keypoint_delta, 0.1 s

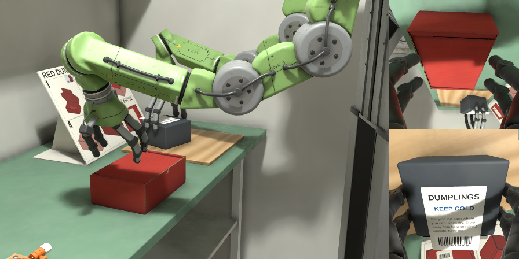R -88 411 1562, 0 100 0, -65 0 -76, 114, tips 19 -65 148, 18 65 147, -18 65 147, -18 -65 147. L -168 350 1081, 19 90 39, -92 2 40, 90, tips 18 53 147, 18 -53 147, -18 -53 146, -18 53 147. Base. Camera 489, 0 27 96, 100 -1 0

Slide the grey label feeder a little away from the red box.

R508495513482500496518500505t500524503i500460501m500461502r500539502 L500500500495500501504500498t500499500i500501500m500501500r500500500 B500500500
